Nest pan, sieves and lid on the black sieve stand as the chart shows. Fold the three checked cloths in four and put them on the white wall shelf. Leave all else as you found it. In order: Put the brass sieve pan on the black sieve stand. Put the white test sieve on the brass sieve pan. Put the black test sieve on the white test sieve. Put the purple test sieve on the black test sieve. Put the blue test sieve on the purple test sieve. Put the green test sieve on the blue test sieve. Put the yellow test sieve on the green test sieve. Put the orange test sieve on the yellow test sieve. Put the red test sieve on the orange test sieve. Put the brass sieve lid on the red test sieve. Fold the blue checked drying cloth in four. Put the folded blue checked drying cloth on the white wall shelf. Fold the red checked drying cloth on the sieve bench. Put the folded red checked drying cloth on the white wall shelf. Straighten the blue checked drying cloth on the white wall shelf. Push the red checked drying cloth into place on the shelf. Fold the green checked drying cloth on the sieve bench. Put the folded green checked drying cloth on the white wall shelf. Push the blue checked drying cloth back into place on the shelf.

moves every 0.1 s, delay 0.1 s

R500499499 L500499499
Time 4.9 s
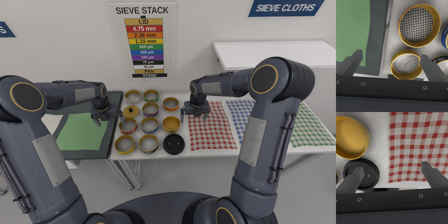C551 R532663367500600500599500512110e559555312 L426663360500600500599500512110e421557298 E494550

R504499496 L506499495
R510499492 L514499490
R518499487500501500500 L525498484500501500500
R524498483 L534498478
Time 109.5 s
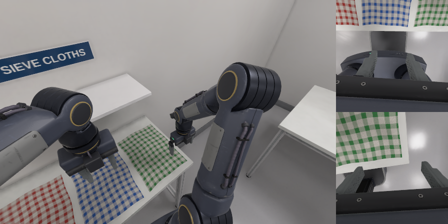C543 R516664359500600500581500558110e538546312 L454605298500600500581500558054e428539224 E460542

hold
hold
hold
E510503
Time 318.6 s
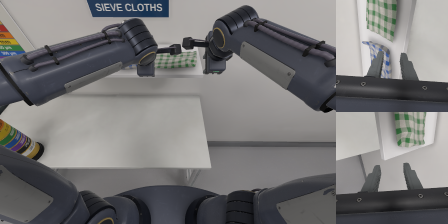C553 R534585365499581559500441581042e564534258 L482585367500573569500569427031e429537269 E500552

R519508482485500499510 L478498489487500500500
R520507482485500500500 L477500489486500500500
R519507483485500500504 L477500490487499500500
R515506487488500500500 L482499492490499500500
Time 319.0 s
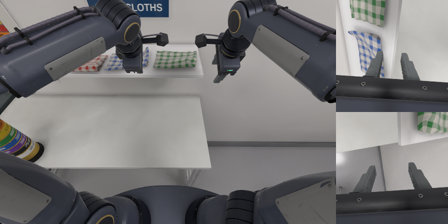C553 R543588358499592539499461592062e564534260 L473584362500585552500552415034e427537268 E500552

R510503490492500500500 L488499493493500500500
R505501494496500500500 L494499495
hold
hold
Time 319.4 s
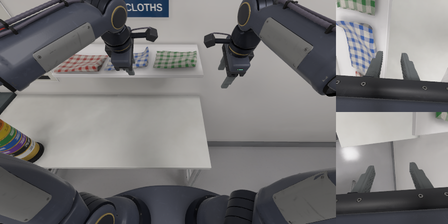C553 R547590354499596526499474596066e563534261 L467584360500590543501543410034e426538268 E500552

hold
L501500508499500500496
L502500517499500500489
L503500525
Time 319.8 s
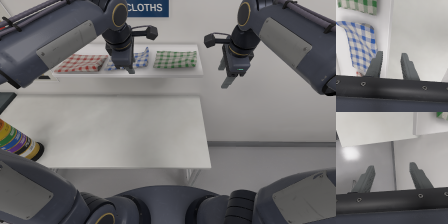C553 R547590354499596526499474596066e563534262 L468584364500591542501542409033e427538272 E500552

L504498530500500501483
L504498533
L505499533500500500494
L504499533
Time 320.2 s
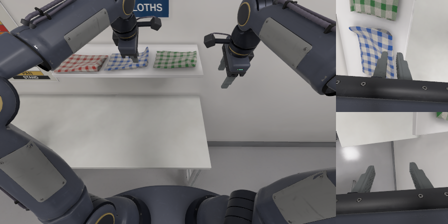C553 R547590354499596526499474596066e563534261 L470584378500591541500541409010e433542285 E500552

L504499533500500500496
L504499534
L505500533500500500495
L506505530499500500500
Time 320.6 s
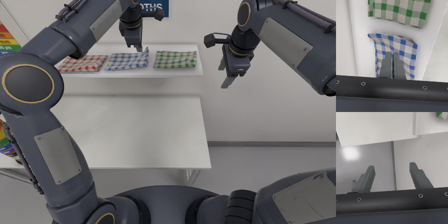C553 R547590354499596526499474596066e563534261 L471584391500592540500540408000e438546296 E500552

L507511527499500500500
L506513520499500500500
L503511511499500500500
R500499498 L501505504
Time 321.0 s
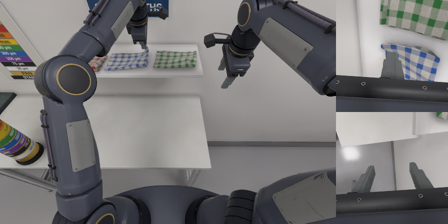C553 R547590354499596526499474596066e563534261 L474589402500593538500538407000e447556309 E500552

L500501501500500500500
hold
hold
L500501498
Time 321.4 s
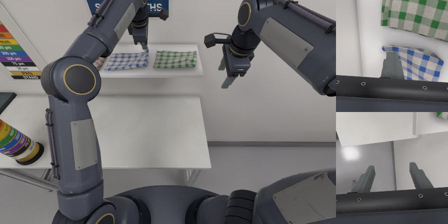C553 R547590354499596526499474596066e563534261 L474589403500593538500538407000e447557310 E500552

L501503498
L502505499
L502507499
L502508498
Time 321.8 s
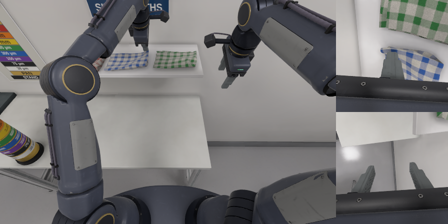C553 R547590354499596526499474596066e563534261 L475591403500593538500538407000e447557310 E500552

L502508498
L502507499
L503507499
L503508499
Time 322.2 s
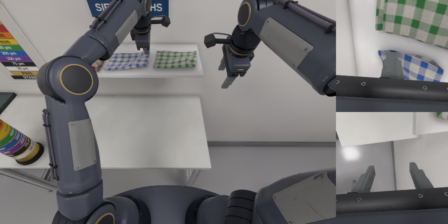C553 R547590354499596526499474596066e563534261 L476595403500593538500538407000e446556310 E500552

L503507499
L502505498
L502504498
L500501499
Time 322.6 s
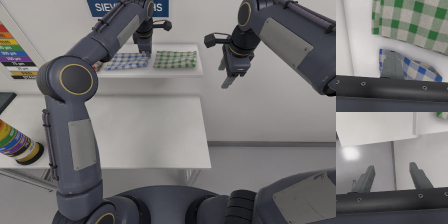C553 R547590354499596526499474596066e563534261 L477598403500593538500538407000e446556310 E500552

hold
hold
hold
L500495498
L499489497
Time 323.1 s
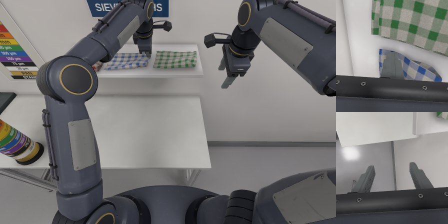C553 R547590354499596526499474596066e563534261 L477598403500593537500537407000e446556310 E500552

L499484494
L499482491
L498485486499500500500
L496489481498500500500
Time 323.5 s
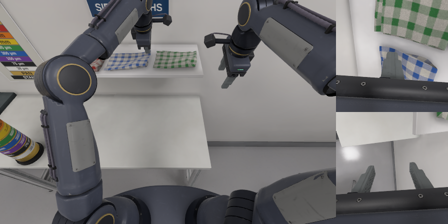C553 R547590354499596526499474596066e563534261 L477591399500593537500537407000e446554307 E500552

L496492478498500500500
L496494479e488491489
L497495483499500500500
L498497488
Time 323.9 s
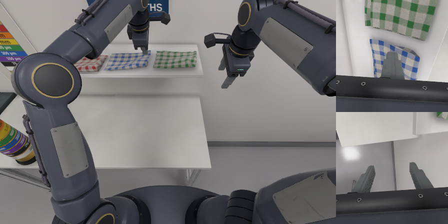C553 R547590354499596526499474596066e563534261 L475589392500594535500535406000e442550303 E500552

L500498494499500500500
hold
hold
hold
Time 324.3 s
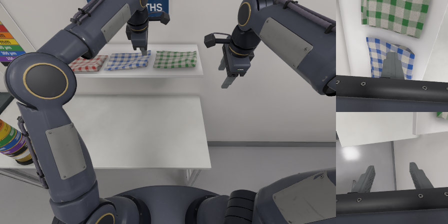C553 R547590354499596526499474596066e563534261 L475588390500594534500534406000e441549301 E500552

R501500496499501500504 L496497491500500500513
R502500494499501500510 L491494482500500500536
R502500493499500500500 L487491474
R502501491499500500516 L485490470500500500540
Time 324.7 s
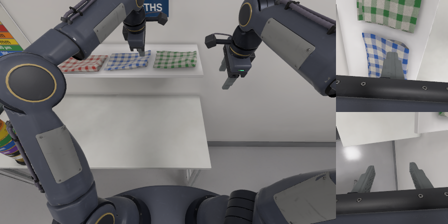C553 R548590352499597525500475597066e564534260 L472586383500594535500535406004e437546294 E500552

R503501491498500500500 L483492468500500500540
R503501491498500500510 L481495467499500500540
R503501491 L478499467497500500537
R502501491499500500506 L477502469495500500534
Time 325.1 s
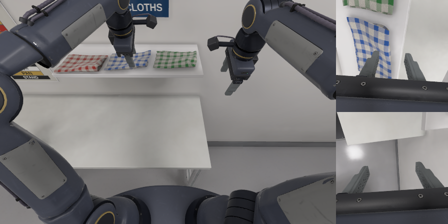C553 R550591349500597523500477597088e566535259 L465584371500594534500534406055e431542284 E500552

R503501491498500499500 L477504470494500500500
R503501491498500499507 L476506470494500500517
R503501490498500500500 L476507470495500500500
R504501490498500500506 L476507470495500500511
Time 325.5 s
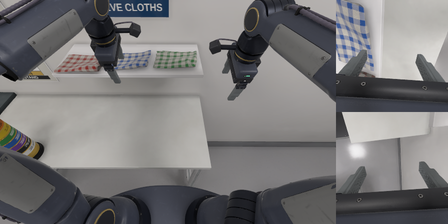C553 R551592346500598520500480598101e568535258 L455586358500596526500526404093e425539273 E500552

R504501491 L476506470494500500500
R503501491499500500503 L477506471495500500505
R502500493 L482505477496500500500
R502500495499500500500 L488503483
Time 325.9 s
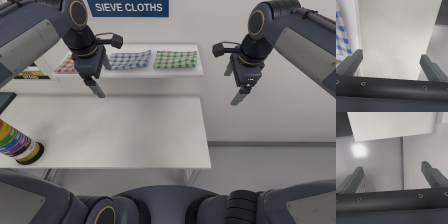C553 R552592342500598518500482598110e571536256 L445590346500598520500520402110e421538262 E500552

R501500497 L494501492
L498500497499500500500
hold
hold
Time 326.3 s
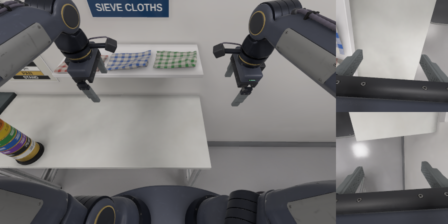C553 R553593342500598517500483598110e572536256 L442590344500598517500517402110e421538258 E500552

hold
hold
hold
hold
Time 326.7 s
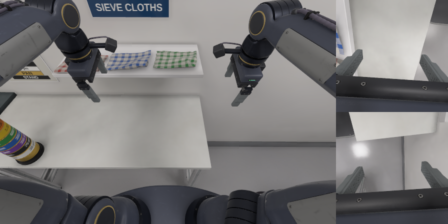C553 R553593342500598517500483598110e572536255 L442590344500598517500517402110e421538258 E500552

hold
hold
hold
hold
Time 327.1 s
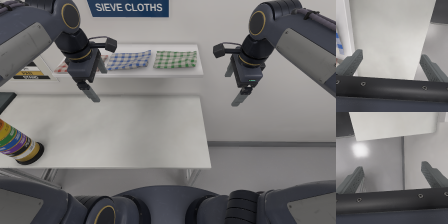C553 R553593342500598517500483598110e572536255 L442590344500598517500517402110e421538258 E500552

done
